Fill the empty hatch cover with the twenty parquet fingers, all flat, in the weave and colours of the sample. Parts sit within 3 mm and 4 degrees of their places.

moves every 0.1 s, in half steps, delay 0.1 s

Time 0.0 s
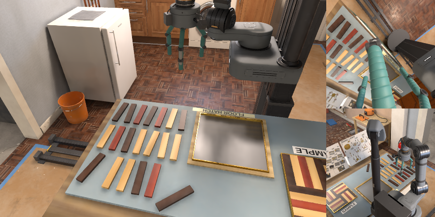C539 R521603449500600500521500598128e555514495

hold
B501500502
B502500507
B504500513
B507500520
B509500527
B512499533
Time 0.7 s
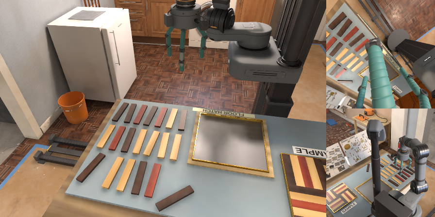C539 R521603446500600500517500599128e554514493

B514498539
B516499545
B519498550
B521496555
B523495561
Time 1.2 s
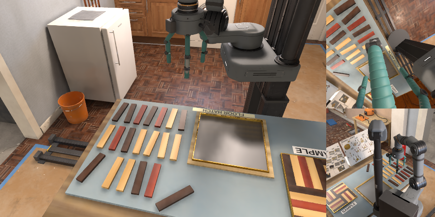C539 R522603433500600500501500600128e547514485

B525493565
B527491568
B529490572
B530488575
B530484578
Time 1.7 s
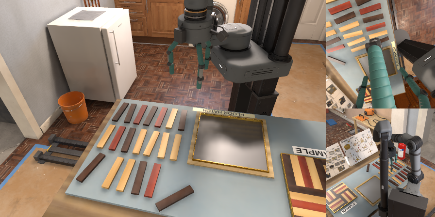C539 R527603417500600500476500597128e538514473

B531482580
B531480581
B529477582
B528475583
B527474583
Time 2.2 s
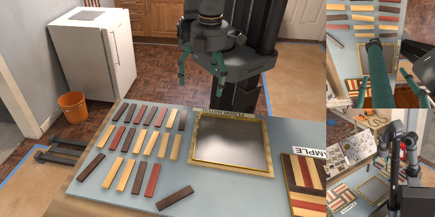C539 R536603406500600500448500585128e529514463

B525473582
B522472581
B519472580
B516472577
B514473574
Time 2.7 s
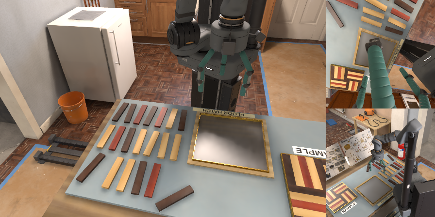C539 R548603404500600500426500567128e526514456

B512474571
B509475567
B507477563
B506479559
B504481554
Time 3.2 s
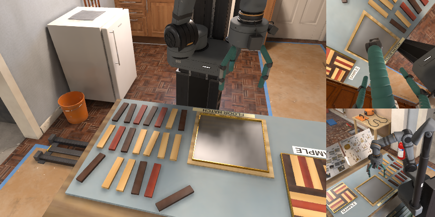C539 R563603411500600500409500542128e526514454

B502483549
B502485543
B502488537
B500490531
B500492525
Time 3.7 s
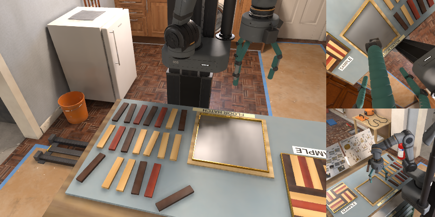C539 R572603419500600500403500525128e528514455

B501494518
B500497512
hold
hold
hold
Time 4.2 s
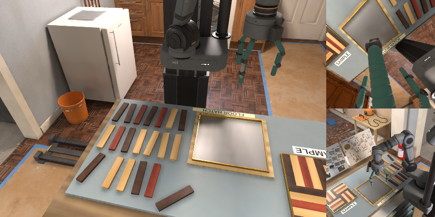C539 R576603422500600500402500518128e529514455

hold
hold
hold
R475512505500502500460
R444526510500502500460
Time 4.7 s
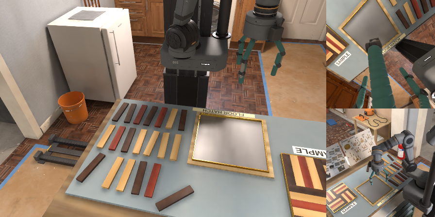C539 R576603422500600500402500519128e529514455

R418532517500502500460
R403534518500502500460
R399534520500502500460
R399534520500502500460
R399536520502504501460e442500528
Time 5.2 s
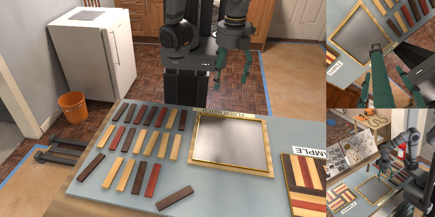C539 R554612426501600500402501520100e514513463

R398536517502502501460e444500522
R397536519502502501465e447500524
R399534520e450502526
R399534520500504500500e456502525
R399534520e463504523
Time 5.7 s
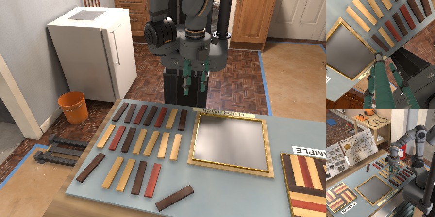C539 R525622431501600500403501523054e499513470

R397536519e466506521
R397536519499502502500e467510516
R399534520501504503500e467514513
R399534520e466516511
R397536519499504502500
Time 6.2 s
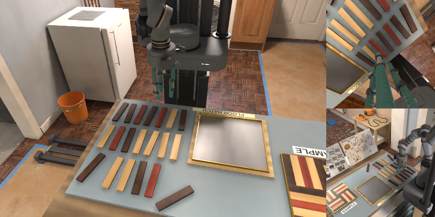C539 R497632436501600501403500525047e489515475

R398536517
R398534517499504502500
R395534518499504502500
R394536520
R400534519501504503500
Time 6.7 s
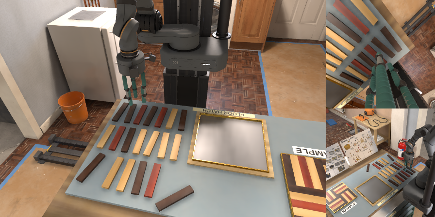C539 R469642441501600500404501527047e476520474

R422530514
R446524509
R473514504499502502500
hold
hold
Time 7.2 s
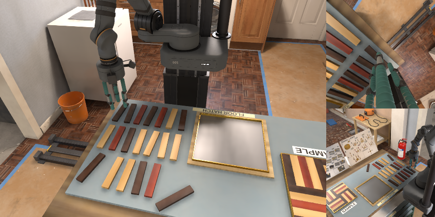C539 R451650444501600500404501529047e465526471

R500498500
R498502499
R498516496
R496530492
R497530493
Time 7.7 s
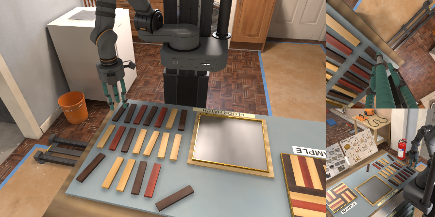C539 R451651444500600500404500530047e464526470

R499522497
R500512500499500502500
hold
R500502500
hold
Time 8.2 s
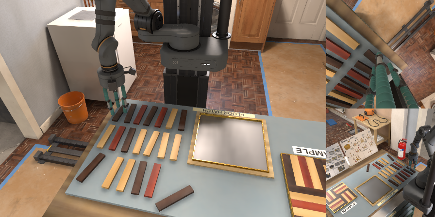C539 R450656443500600500405500530047e462530466

hold
R500500500500500500479
hold
hold
hold
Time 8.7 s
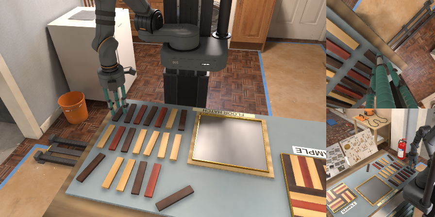C539 R450657443500600500405500530039e462530466

hold
hold
hold
hold
R503482499
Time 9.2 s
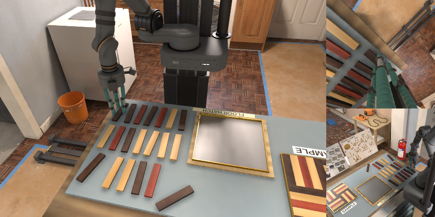C539 R450657443500600500405500530036e462530466

R508466498
R529464493
R551472486500498500500
R574480478
R591486473501498498500
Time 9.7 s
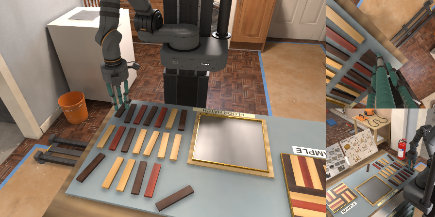C539 R456650441499600499404500529035e468525469

R597494472501498498500
R599500473501498498500
R597500472501496498500e552500477
R596500474
R597500475499498497500
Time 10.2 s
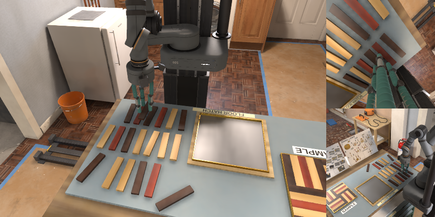C539 R482648434499600500404499527035e484522463

R597502472
R598502470498498499500
R598500470
R596500474501498498500
R597500472501498498500
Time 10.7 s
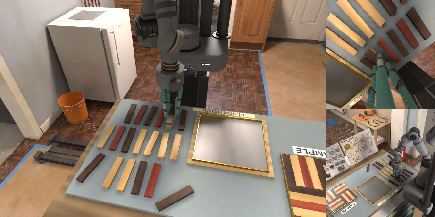C539 R509648427499600500403499525035e499523455

R597504472499496497500
R593508474
R574510478498498499500
R549512485
R525508493
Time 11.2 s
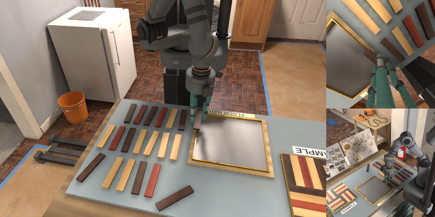C539 R533649421499600500403499523035e515527447

hold
R500500500
hold
R500502500
R498510499
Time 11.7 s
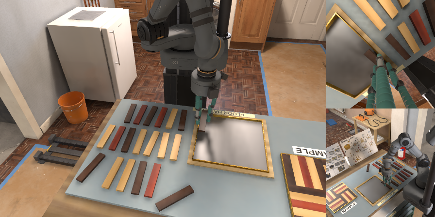C539 R538650419500600500403500523035e517528446

R497520498e503514492
R498520499e503514495
R500512500500498500500e503512499
R495504507e499502502
R492502512
